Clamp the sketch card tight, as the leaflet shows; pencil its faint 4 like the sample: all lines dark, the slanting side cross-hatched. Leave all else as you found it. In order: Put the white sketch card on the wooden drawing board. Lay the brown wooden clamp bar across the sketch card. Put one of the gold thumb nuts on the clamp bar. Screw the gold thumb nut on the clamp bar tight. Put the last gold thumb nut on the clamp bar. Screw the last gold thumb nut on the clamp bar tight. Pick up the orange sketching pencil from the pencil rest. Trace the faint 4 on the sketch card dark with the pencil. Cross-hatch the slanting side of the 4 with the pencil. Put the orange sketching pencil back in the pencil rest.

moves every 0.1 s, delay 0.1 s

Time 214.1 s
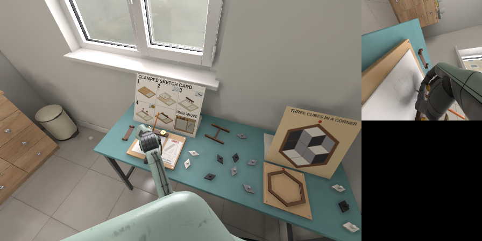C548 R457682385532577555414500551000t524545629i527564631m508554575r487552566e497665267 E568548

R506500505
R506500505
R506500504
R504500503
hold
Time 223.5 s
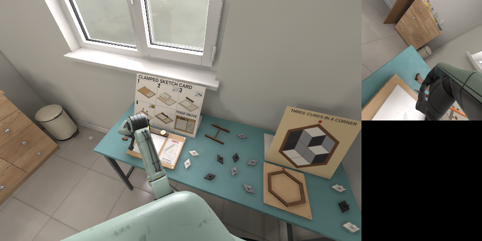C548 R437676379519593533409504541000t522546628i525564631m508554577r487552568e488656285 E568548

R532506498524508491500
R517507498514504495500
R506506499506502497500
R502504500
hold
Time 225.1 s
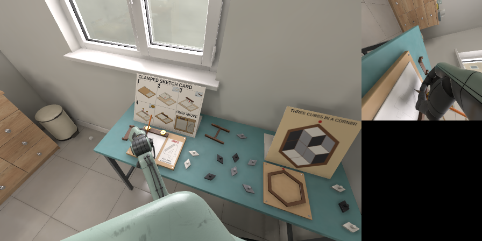C548 R450681380532577555414500550000t522546628i525564631m508554577r487552568e496665265 E568548

R506501505
R507501505
R507501505
R506501505
R506501504
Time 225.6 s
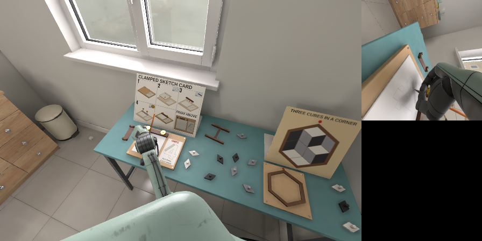C548 R453681383532577555414500550000t522546628i525564631m508554577r487552568e496665266 E568548

R506500504
R507500505
R507501506
R506500505
R506500505
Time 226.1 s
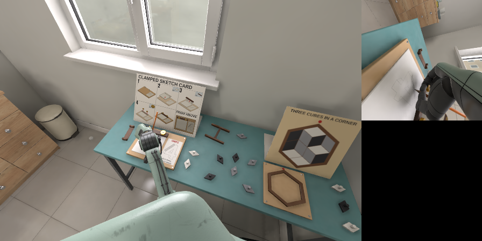C548 R457681386532577555414500550000t522546628i525564631m508554577r487552568e497665268 E568548

R506501505
R506500505
R506500505
R506501505t503517491i504481486m500500499
R504500503
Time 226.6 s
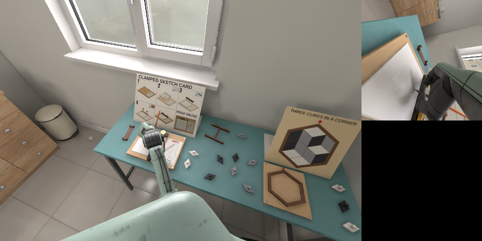C548 R460681388532577555414500550000t522546628i525564631m508554577r487552568e498664269 E568548

R502500501
hold
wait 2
R501501500
hold
R498501498
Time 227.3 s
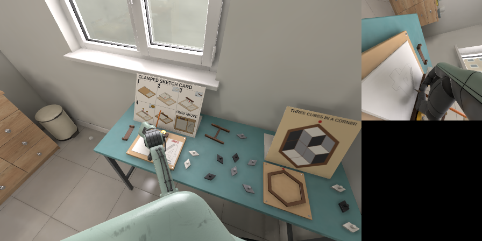C548 R461681389532577555414500550000t522546628i525564631m508554576r487552568e498664269 E568548

R495501496
R493502495
R493502494
R492501494
R492501494
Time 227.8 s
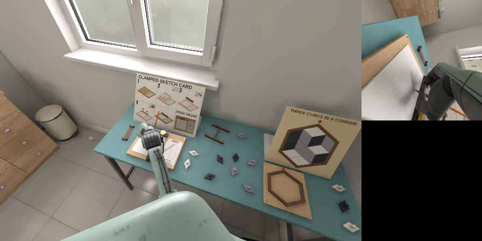C548 R459681387533577556414500550000t522546628i525564631m508554576r487552568e498664268 E568548

R493502495
R493502495
R493501494
R492502494
R492502494
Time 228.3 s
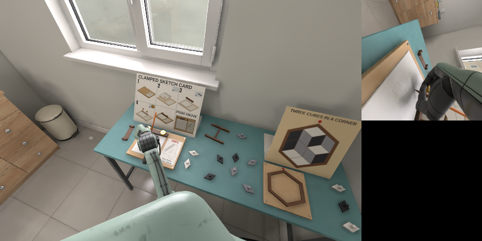C548 R455681384532577556414500550000t522546628i525564631m508554576r487552568e497665267 E568548

R493502494
R493502494t504516492
R493502494
R493502494
R493502494
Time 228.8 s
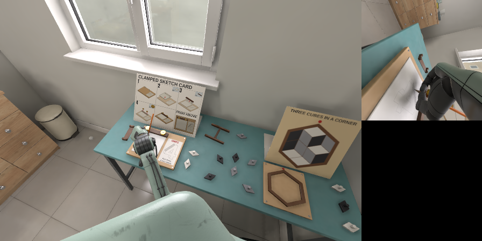C548 R451681382532577556414500550000t522546628i525564631m508554576r487552568e496665266 E568548

R493502494
R493502495
R495501496
hold
hold
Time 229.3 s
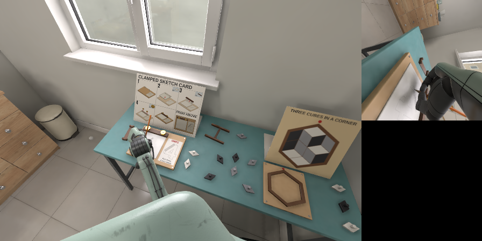C548 R448681379532577556414500550000t522546628i525564631m508554576r487552568e495665265 E568548

hold
R499499500
R499497500
R499497501
R499498502
R499502502
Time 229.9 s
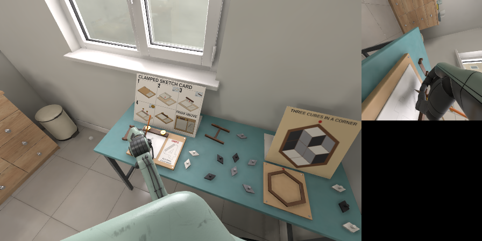C548 R448680379532577555414500550000t522546628i525564631m508554576r487552568e495665265 E568548

R499504501
R500503499
R500502498
R499502497
R498502495
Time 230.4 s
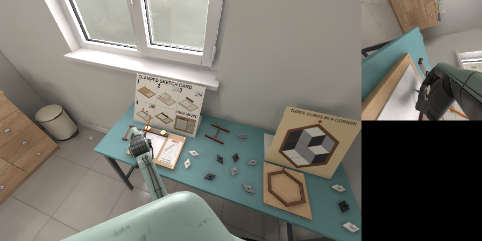C548 R448681380532577556414500550000t522546628i525564631m508554576r487552568e495665265 E568548

R498502494
R498502493
R498502493
R498502494
Ri505481485
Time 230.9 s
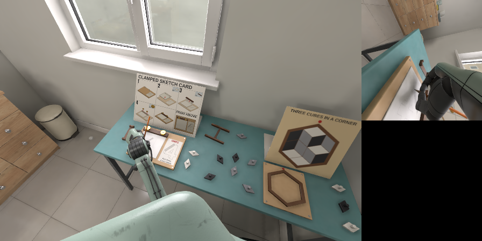C548 R447681377532577556414500550000t522546628i525564631m508554576r487552568e495666263 E568548

R501502498
R502502497
R504502495
R504502493
R504501494
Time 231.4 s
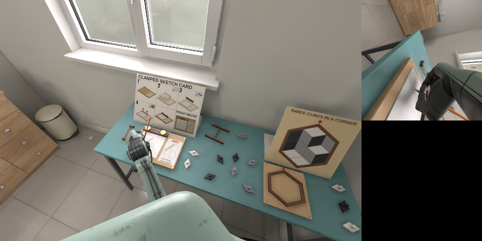C548 R447681375532577556414500550000t523546629i525564631m508554576r487552568e496666262 E568548

R503501497
hold
R501501503
R502501505
R503501506
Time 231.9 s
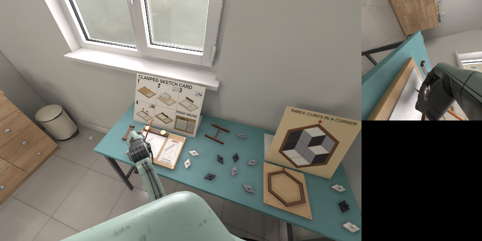C548 R448681374532577555414500550000t523545629i525564631m508554576r487552568e497666261 E568548

R503501506
R502501506
R501501505
R501501503
R500501502
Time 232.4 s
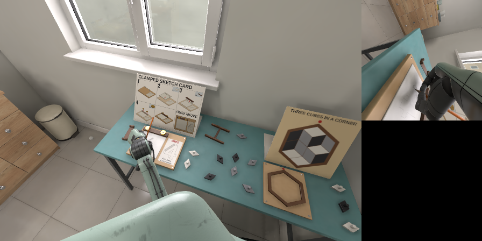C548 R449681377532577555414500550000t523545629i525564631m508554576r487552568e496666263 E568548

R498501503
R497501505
R496501506
R496500505
R498500503
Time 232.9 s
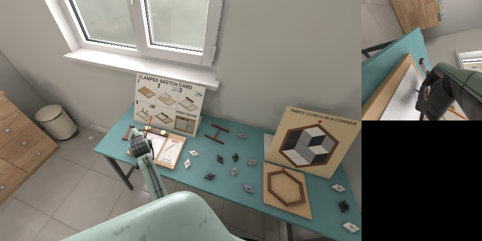C548 R448681379532577555414500550000t523545629i525564631m508554576r487552568e495665265 E568548

hold
hold
hold
R501501501
R503501502
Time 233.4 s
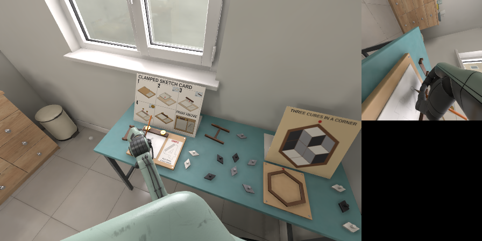C548 R448681380532577555414500550000t523545629i525564631m508554576r487552568e495665265 E568548

R505501504
R506501505
R507501505
R507500505
R506500505
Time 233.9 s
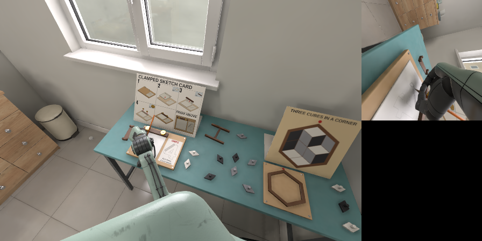C548 R450681382532577555414500550000t523545629i525564631m508554576r487552568e496665266 E568548

R506501505
R506501505
R506501504
R506500505
R506500505
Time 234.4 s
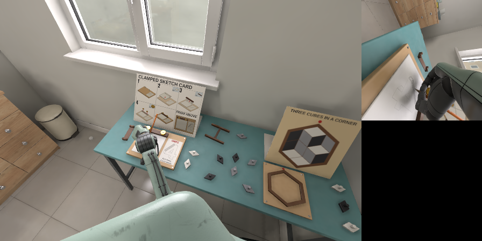C548 R453681384532577555414500550000t523545629i525564631m508554576r487552568e496665267 E568548

R506501505
R506501505
R506500505
R507501505
R507501505
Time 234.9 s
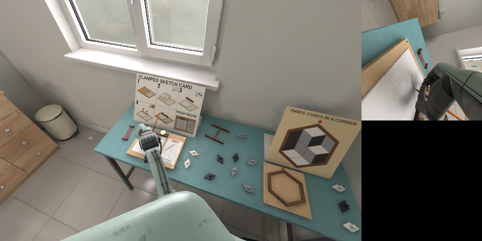C548 R457681386532577555414500550000t523545629i525564631m508554576r487552568e497664268 E568548

R506500505
R505501505
R506501505
R506500504
hold
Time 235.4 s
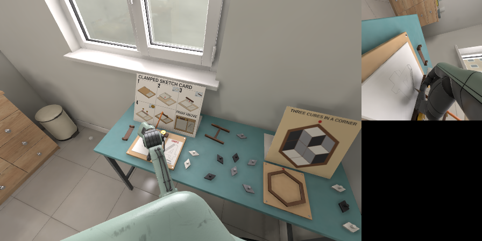C548 R460681389532577555414500550000t523545629i525564631m508554576r487552568e498664270 E568548

R501501501t503516493i505481485
hold
R501501500
R504501499
R506501498
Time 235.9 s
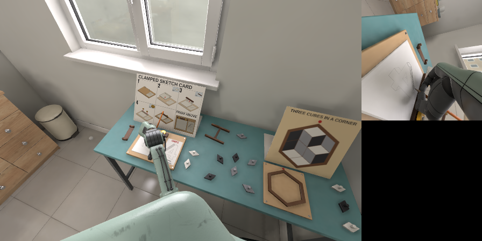C548 R461681390532577555414500550000t523545629i525564631m508554576r487552568e498664270 E568548

R507501497
R507501497
R506501498
R506501498
R505501499
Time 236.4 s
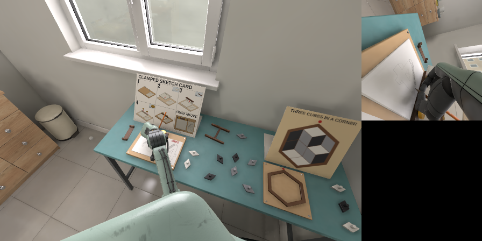C548 R464681388532577555414500550000t523546629i525564631m508554576r487552568e499665268 E568548

hold
hold
R500501499
R502501497
R503501495
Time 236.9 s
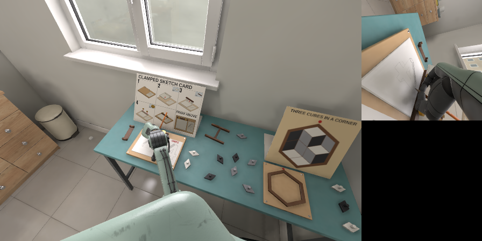C548 R465681388532577555414500550000t523546629i525564631m508554576r487552568e500665268 E568548

R504501494
R504501495
R502501497
hold
R500501499
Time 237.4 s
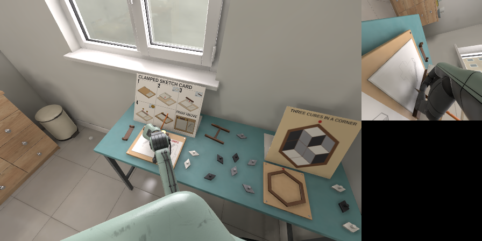C548 R467681386532577556414500550000t523546629i525564631m508554576r487552568e501666266 E568548

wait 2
R499501500
R498501500
R496501501
R494501501
R493501502
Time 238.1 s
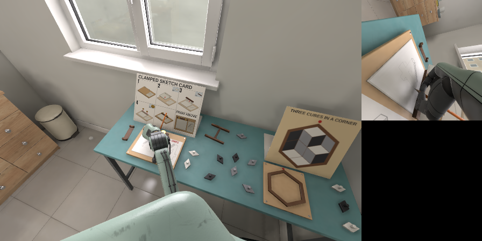C548 R466681386532577555414500550000t523546629i525564631m508554576r487552568e500665266 E568548

R493501502
R493501502
R493501502
hold
hold
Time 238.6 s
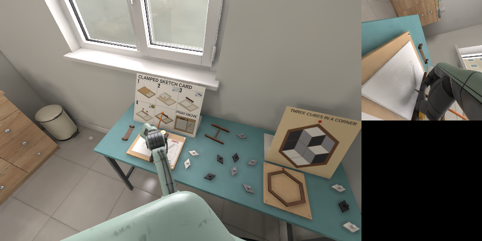C548 R463681387533577555414500550000t523546629i525564631m508554576r487552568e499665268 E568548

hold
hold
R496501498
R494501496
R493501495
R493501495
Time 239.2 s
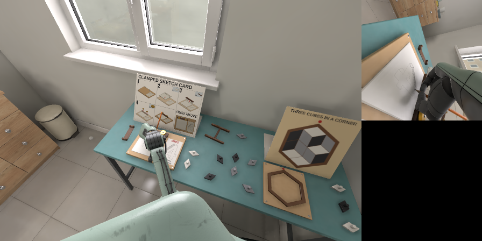C548 R461681386532577555414500550000t523546629i525564631m508554576r487552568e499665267 E568548

R493501495
R493501494
R493501494
R494501495
R494501495
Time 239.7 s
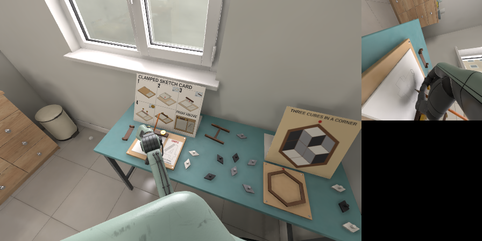C548 R458681384532577556414500550000t523546629i525564631m508554576r487552568e498665266 E568548

R493501495
R493501495
R493501495
R493501495
R494501495
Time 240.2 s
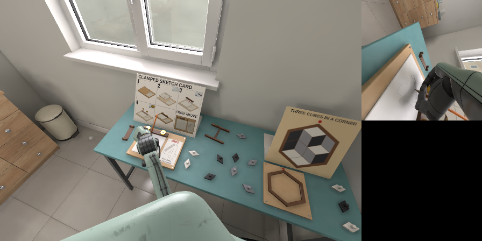C548 R455681381532577556414500550000t523546629i525564631m508554576r487552568e497666265 E568548

R493501495
R493501495t502515493i505481484
R493501495
R494501495
R494501494
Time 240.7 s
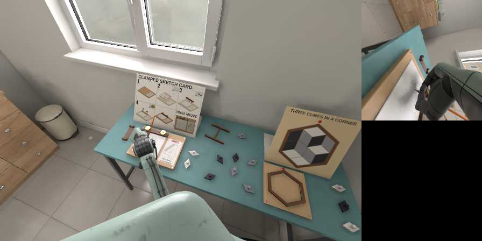C548 R452681379532577556414500550000t523546629i525564631m508554576r487552568e497666264 E568548

R494501495
R495501497
hold
hold
R499501501
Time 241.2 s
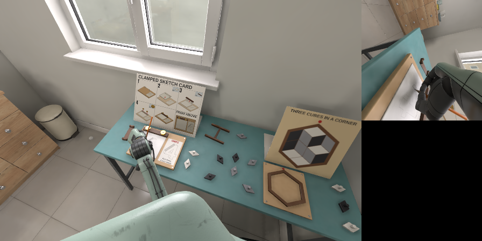C548 R449681377533577556414500550000t523546629i525564631m508554576r487552568e496666263 E568548

R498501503
R497500504
R496500505
R496500506
hold
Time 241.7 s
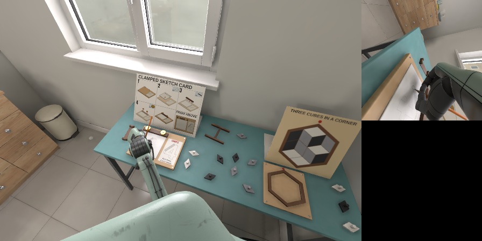C548 R448681379532577555414500550000t523546629i525564631m508554576r487552568e495665264 E568548

hold
hold
R500498500
R501496500
R505496497
